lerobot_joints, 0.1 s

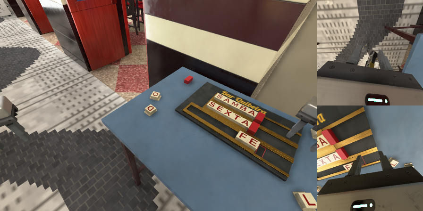R joints 61 89 -69 115 -94 83 77, 343 -411 96, 1 0 -100, -78 -63 -1, 48. L joints 99 90 -103 122 88 -87 -118, 325 386 122, 0 0 -100, 51 -86 0, 48. Torso joints 413. Base. Head 0 46. Camera 121 0 467, 70 0 -72, 0 -100 0
{"right_j1.pos": 60.7, "right_j2.pos": 88.5, "right_j3.pos": -68.6, "right_j4.pos": 114.6, "right_j5.pos": -94.1, "right_j6.pos": 82.7, "right_j7.pos": 77.1, "right_grip.pos": 43, "left_j1.pos": 99.2, "left_j2.pos": 90.1, "left_j3.pos": -102.5, "left_j4.pos": 121.5, "left_j5.pos": 88.4, "left_j6.pos": -87.2, "left_j7.pos": -117.6, "left_grip.pos": 43, "t1.pos": 413.1, "forward.pos": 0.0, "left.pos": 0.0, "turn_left.pos": 0.0, "pan.pos": 0.0, "tilt.pos": 45.9}

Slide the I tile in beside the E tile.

{"right_j1.pos": 58.1, "right_j2.pos": 95.0, "right_j3.pos": -69.5, "right_j4.pos": 108.1, "right_j5.pos": -91.0, "right_j6.pos": 78.5, "right_j7.pos": 92.1, "right_grip.pos": 43, "left_j1.pos": 99.2, "left_j2.pos": 90.1, "left_j3.pos": -102.5, "left_j4.pos": 121.6, "left_j5.pos": 88.3, "left_j6.pos": -87.2, "left_j7.pos": -117.6, "left_grip.pos": 43, "t1.pos": 413.1, "forward.pos": 0.1, "left.pos": -0.1, "turn_left.pos": 0.0, "pan.pos": -0.1, "tilt.pos": 45.9}
